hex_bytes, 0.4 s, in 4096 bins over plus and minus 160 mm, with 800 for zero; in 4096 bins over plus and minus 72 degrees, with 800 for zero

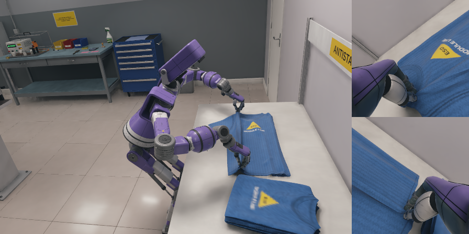R 242 875 1088, 0 100 0, 98 0 -19, 0, tips 16 37 126, 21 52 126, 5 50 127, -13 47 122. L 350 876 1685, 0 100 0, -98 0 19, 0, tips 16 -38 125, 21 -52 126, 4 -50 125, -13 -47 122. Base. Camera 939, -5 46 89, 99 11 0

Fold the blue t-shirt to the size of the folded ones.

7EE9836A8800800800FFF8008008008008008008008008008008008007F16866AD7FC806800FFF7FD7FD80E800800800800800800800800800800800800
